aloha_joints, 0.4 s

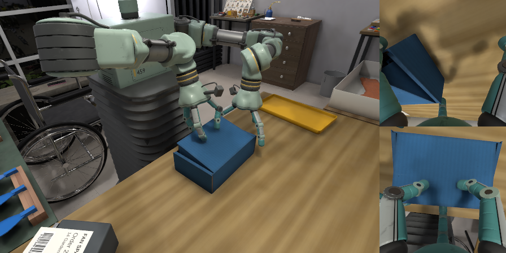R joints 108 24 -104 129 -130 92 12, 433 -56 100, 35 4 -94, -35 -92 -17, 57, tips 0 -37 146, 32 20 147, -30 18 146. L joints 82 33 -82 109 -126 103 141, 470 88 39, 3 -17 -98, -13 98 -17, 142, tips 0 100 134, 87 -50 134, -86 -50 134. Torso joints 265. Base. Camera 806 -463 485, -61 56 -56, 70 71 -5
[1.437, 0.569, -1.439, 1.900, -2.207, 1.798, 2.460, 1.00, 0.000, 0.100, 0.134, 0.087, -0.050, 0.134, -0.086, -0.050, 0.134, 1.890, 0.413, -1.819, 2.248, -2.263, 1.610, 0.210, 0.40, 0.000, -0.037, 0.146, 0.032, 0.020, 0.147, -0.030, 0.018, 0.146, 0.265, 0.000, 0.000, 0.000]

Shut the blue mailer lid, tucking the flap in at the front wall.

[1.437, 0.568, -1.439, 1.897, -2.206, 1.798, 2.460, 1.00, 0.000, 0.100, 0.134, 0.086, -0.051, 0.134, -0.087, -0.050, 0.134, 1.861, 0.408, -1.827, 2.218, -2.231, 1.599, 0.182, 0.30, 0.000, -0.037, 0.146, 0.024, 0.019, 0.145, -0.025, 0.017, 0.145, 0.265, 0.000, 0.000, 0.000]
